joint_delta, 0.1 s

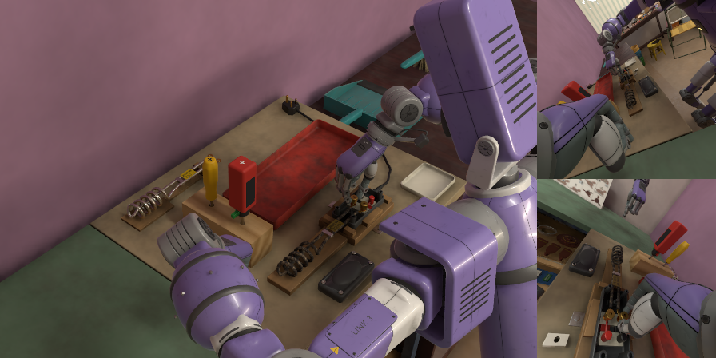R joints 116 50 -91 119 93 -51 -13, 434 -50 904, 0 0 -100, 19 98 0, 3, tips 15 35 124, 15 62 126, 6 43 74, -10 40 66. L joints 109 106 -73 119 127 -73 -59, 329 359 982, 0 0 -100, -36 93 0, 0, tips 21 -44 80, 17 -46 124, 6 -44 75, -10 -40 66. Torso joints 373. Base. Camera -335 856 1926, 58 -50 -64, -64 -77 2

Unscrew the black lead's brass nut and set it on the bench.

R471448543391680390157497t501514495i503484494m500500497r500500497 L500501500501500500500500t500500499i499499501m500500501r500500501
